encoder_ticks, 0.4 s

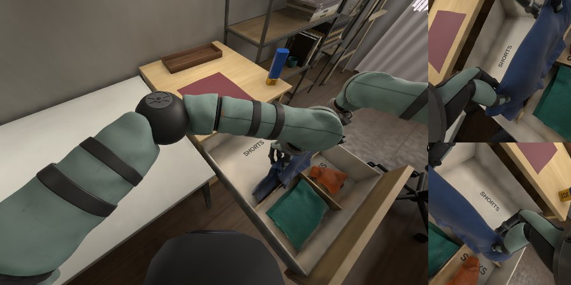R joints 81 87 -73 103 116 -78 22, 502 -351 811, -38 -25 -89, 73 51 -46, 6, tips 6 23 104, 18 40 105, 3 42 107. L joints 109 -1 -79 72 114 -106 148, 397 -210 810, -43 -14 -89, -84 -29 46, 2, tips 16 -29 105, 18 -44 106, 1 -42 106. Torso joints 140. Base. Head 0 42. Camera 214 -3 1233, 54 0 -84, 0 -100 0
2965,3035,1214,3220,3372,1159,2302,6,6,23,104,18,40,105,3,42,107,3293,2034,1146,2862,3348,841,3732,2,16,-29,105,18,-44,106,1,-42,106,140,0,0,2048,2047,2525

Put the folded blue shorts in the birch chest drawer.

2953,2979,1205,3175,3339,1171,2304,0,17,58,90,14,19,92,5,27,98,3254,2040,1132,2843,3312,865,3696,0,16,-62,88,16,-21,94,4,-31,98,140,0,0,2048,2047,2525
